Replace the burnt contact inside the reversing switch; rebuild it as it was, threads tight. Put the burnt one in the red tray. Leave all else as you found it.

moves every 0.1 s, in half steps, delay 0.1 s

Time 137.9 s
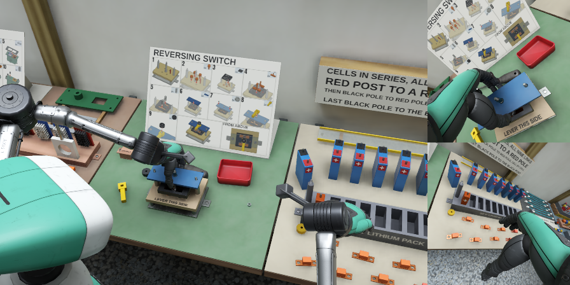C543 R553713396500600499568501573096t515488623i521606624m504606625r487607622l472604602e525703304 L458740474500600500472500404054t515488624i524420625m506420625r490460564l479461557e369674468

Lm500509499r500500497l501499498
Lr500500497l500500498
Lr500500497l500500498
hold
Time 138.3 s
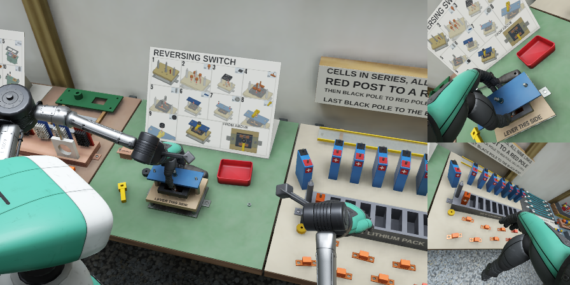C543 R553713396500600499568501573096t515488623i521606624m504606625r487607622l472604602e525703304 L458740474500600500472500404053t515489624i524420625m506420625r490460561l479460555e369674468

Lr500499497l500499498
hold
hold
L500486500r499499499l500499499
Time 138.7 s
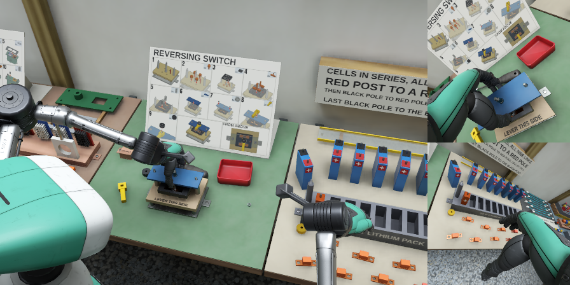C543 R553713396500600499568501573096t515488623i521606624m504606625r487607622l472604602e525703304 L458740474500600500472500404053t515489624i524420625m507421625r490459558l479459552e369674468

L500474500
L500468500
L500466500r500499499
L498462500
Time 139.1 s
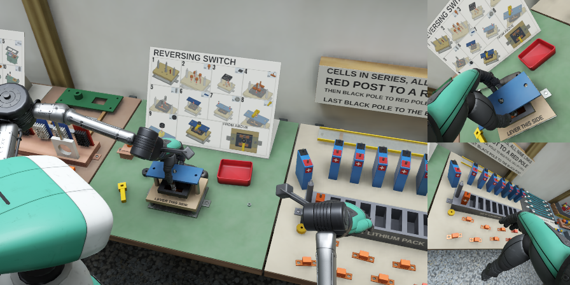C543 R553713396500600499568501573096t515488623i521606624m504606625r487607622l472604602e525703304 L458735474500600500472500404053t515489624i524420625m507421625r490459557l478458551e368673468

L494460501500502500500
L479468503500514500500
L461480504500530500500
L434498509498548500500
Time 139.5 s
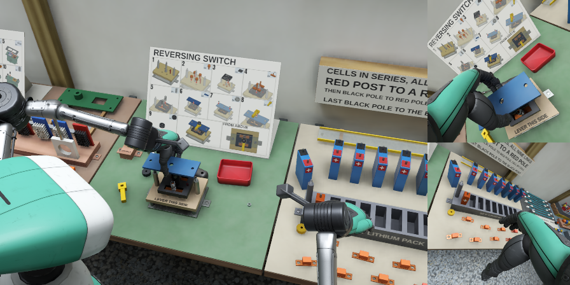C543 R553713396500600499568501573096t515488623i521606624m504606625r487607622l472604602e525703304 L456728474500600500466500406053t515489624i524420625m507421625r490458556l478458551e364672467

L413510512498562498500
L407516513498570498500
L411518512500572498500
L425520510500572498500
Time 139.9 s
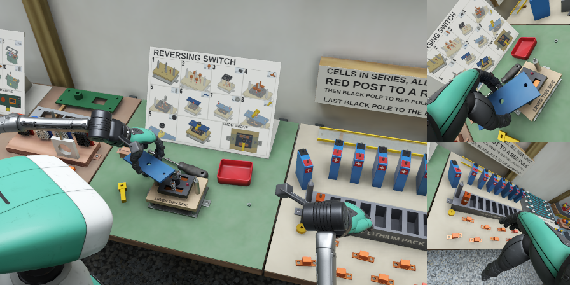C543 R553713397500600499568501573096t515488623i521606624m504606625r487607622l472604602e525703304 L438731477500600500429500430053t515489624i524420625m507421625r490458556l478458551e338684461

L438522510500568498500
L444528509502560498500
L444538509502550498500e462540457
L446556507500530500500e468538462
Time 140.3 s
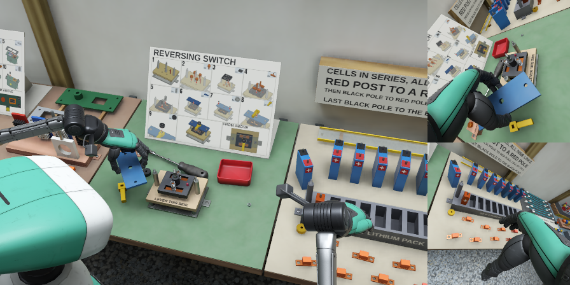C543 R553713396500600499568501573096t515488623i521606624m504606625r487607622l472604602e525703304 L425736479500600500405500468053t515489624i524420625m507421625r490458556l478458551e322695450

L452572506500512500500e472534463
L465582504
L479578503
L490562500
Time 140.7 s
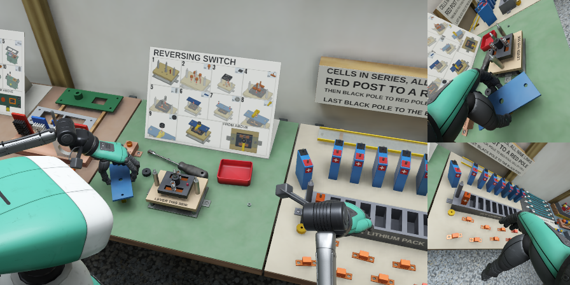C543 R553713396500600499568500573096t515488623i521606624m504606625r487607622l472604602e525704304 L417749480500600500403500477053t515489624i524421625m507421625r490458556l478458551e316702442

L496542499
L500524500
L500516500
L500508500
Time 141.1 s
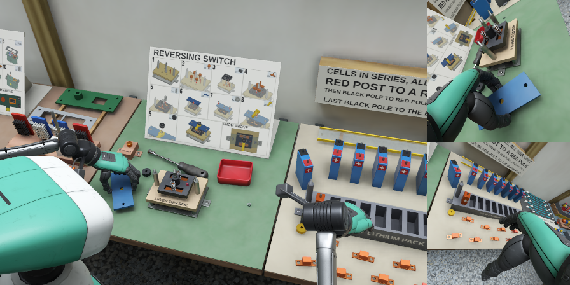C543 R553713396500600499568500573096t515488623i521606624m504606625r487607622l472604602e525704304 L415760480500600500403500477053t515489624i524421625m507421625r490458556l478458551e315702442

hold
hold
hold
L500500500
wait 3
Lt500491500i500504500m500505499
Lt500498500i500501500m500501500
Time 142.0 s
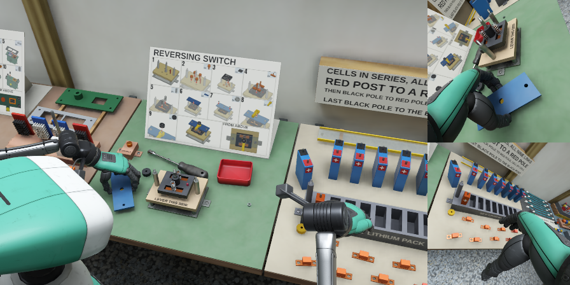C543 R553713396500600499568500573096t515488623i521606624m504606625r487607622l472604602e525704304 L415760480500600500403500477054t515489624i524420625m507421625r490458556l478458551e316702442

L500502500t500501500i500499500m500499500
Lt500501500i500498500m500498500
Lt500502500i500498500m500498500
Lt500502500i500497500m500497500
Lt500505500i500494500m500493500r500501502l500501501
Lt500503500i500494500r500501504l501503503
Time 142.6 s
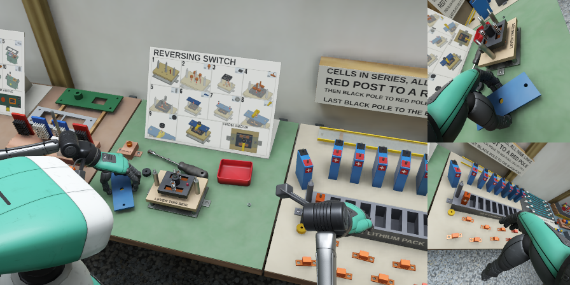C543 R553713396500600499568501573096t515488623i521606624m504606625r487607622l472604602e525704304 L415761480500600500403500477059t515492624i524418625m507418625r490458556l478458551e316702442

Ll501502505
Lr500501506
hold
Lr500500504l500500502e500492502
